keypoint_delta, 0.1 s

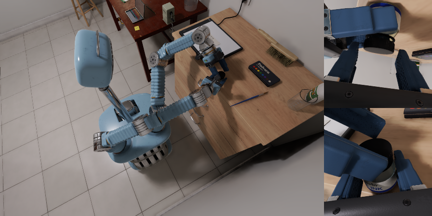R 265 715 509, 65 29 70, 74 0 -68, 50. L 264 671 508, 52 64 -56, 73 0 68, 59. Camera 745, -8 90 42, 100 8 0

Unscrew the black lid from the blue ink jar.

R500501500508500493493500507 L522500514470501454445501490
